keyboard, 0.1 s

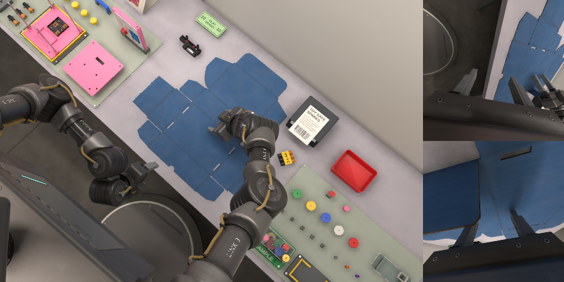R 18 1201 392, -37 85 37, -68 2 -73, 70. L -210 1169 207, 34 87 37, 59 -50 64, 70. Base. Camera 1222, -1 97 26, 100 1 0

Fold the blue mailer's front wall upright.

R> a1 f2 s1 L> d1 f11 s2
